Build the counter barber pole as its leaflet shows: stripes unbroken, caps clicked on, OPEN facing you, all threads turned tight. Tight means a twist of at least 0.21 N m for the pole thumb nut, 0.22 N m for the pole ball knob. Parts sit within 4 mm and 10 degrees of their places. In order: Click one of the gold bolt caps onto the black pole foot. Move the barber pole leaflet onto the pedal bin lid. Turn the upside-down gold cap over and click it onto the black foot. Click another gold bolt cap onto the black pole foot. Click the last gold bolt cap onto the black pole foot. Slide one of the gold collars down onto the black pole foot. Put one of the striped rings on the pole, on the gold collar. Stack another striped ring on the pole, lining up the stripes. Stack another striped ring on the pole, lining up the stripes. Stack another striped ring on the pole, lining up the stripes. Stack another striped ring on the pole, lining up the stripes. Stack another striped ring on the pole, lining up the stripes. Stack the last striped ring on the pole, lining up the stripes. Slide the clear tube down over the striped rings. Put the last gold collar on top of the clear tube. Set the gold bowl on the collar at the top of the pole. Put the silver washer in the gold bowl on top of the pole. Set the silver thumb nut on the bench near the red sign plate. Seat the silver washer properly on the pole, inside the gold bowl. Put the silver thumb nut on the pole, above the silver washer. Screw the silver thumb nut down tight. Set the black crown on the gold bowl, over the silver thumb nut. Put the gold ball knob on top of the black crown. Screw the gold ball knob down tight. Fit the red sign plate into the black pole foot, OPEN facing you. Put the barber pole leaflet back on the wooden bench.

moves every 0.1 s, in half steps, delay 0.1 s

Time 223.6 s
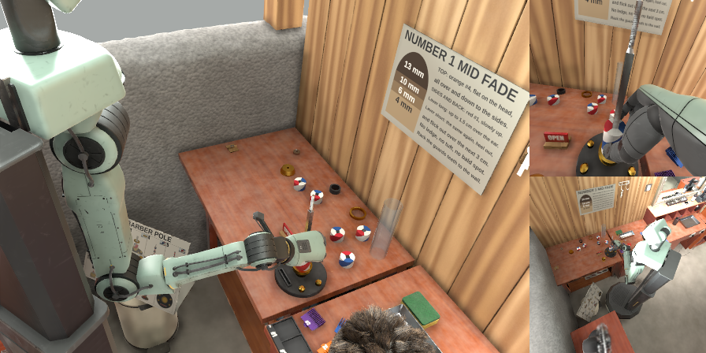C540 R541739449508586550597482515036t520518649i520594650m508552589r487549579e425717405

R503444483
R502426479
R501410483500504500500
R499398487500506500500t500499500i500502500
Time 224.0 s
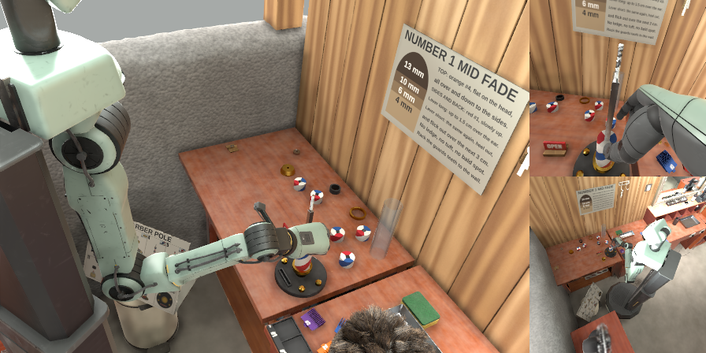C540 R542722445510586550597481514036t520518649i520594650m508552589r487548580e430717405

R495384488500506500500
R495372494500508500500
R497370514499510501500
R499380537500508503500
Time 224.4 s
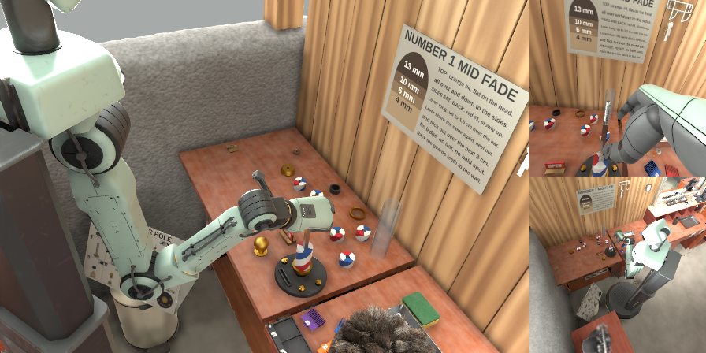C540 R541695444513586549598481507038t520517649i520596650m508552589r487548579e445716406

R502414569500506503500
R505446594500504500500
R506472609500502500500
R506492618
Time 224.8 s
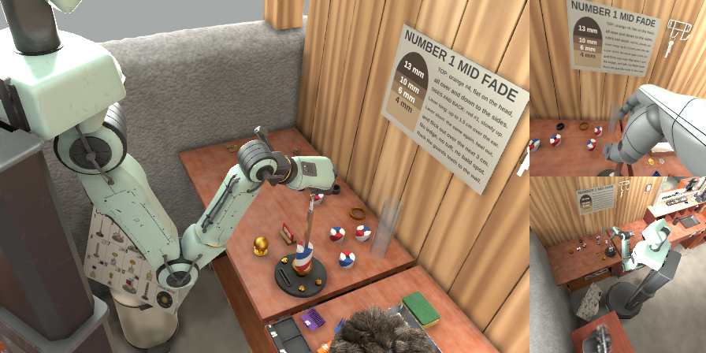C540 R542682463514587548598482503038t520517649i520596650m508552589r487548579e459712415

R507510622
R510528625
R514546624
R519560617501498499500
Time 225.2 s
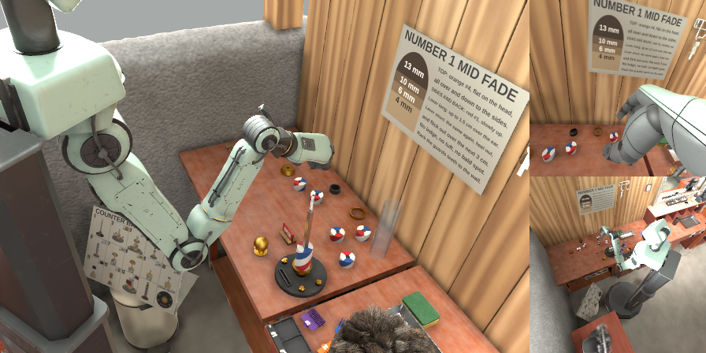C540 R544688490514587547598482504038t520517649i520596650m508552589r487548579e460710426

R522576605501496499500
R524592593503496497500
R528606577503496497500
R529616563501494499500
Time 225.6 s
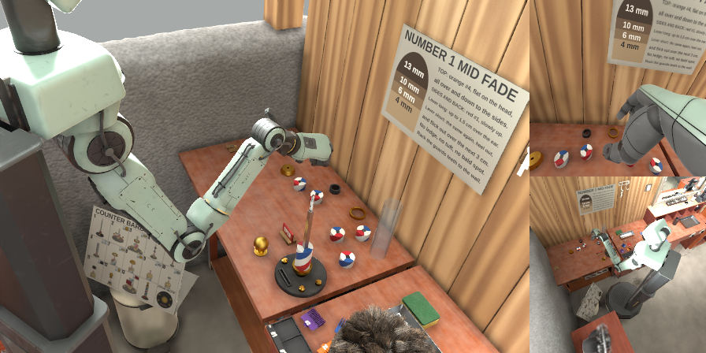C540 R550707512512587548598482507038t520517649i520596650m508552589r487548579e458709430

R529620555501494499500
R531624548501494499500
R531622542501496499500
R530616538503496497500
